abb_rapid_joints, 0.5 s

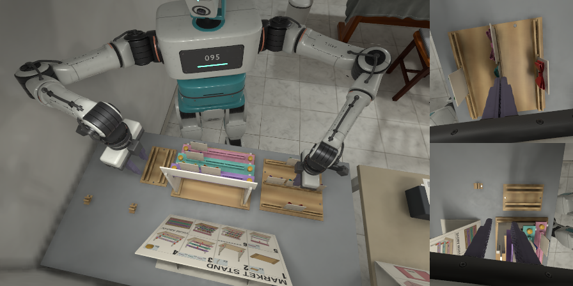R joints 110 57 -93 108 105 -100 -13, 420 -270 1071, -1 -1 -100, -90 43 0, 40. L joints 100 48 -119 93 96 -69 -65, 489 284 879, 0 0 -100, 95 -30 0, 1. Torso joints 388. Base. Camera 723 -49 1730, -47 4 -88, 12 99 -2
T_ROB_R: MoveAbsJ [110.1,56.8,-93.2,108.1,104.9,-100.0,-12.5], vmax, fine, tool0;
T_ROB_R: g_MoveTo 40.0;
T_ROB_L: MoveAbsJ [100.4,47.8,-118.5,93.3,96.0,-69.1,-64.6], vmax, fine, tool0;
T_ROB_L: g_MoveTo 1.0;
Set_torso [388.3];
Set_base [0.0,0.0,0.0];

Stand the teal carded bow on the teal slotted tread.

T_ROB_L: MoveAbsJ [107.1,48.9,-117.2,95.1,100.1,-75.4,-65.1], vmax, fine, tool0;
T_ROB_L: g_MoveTo 0.0;
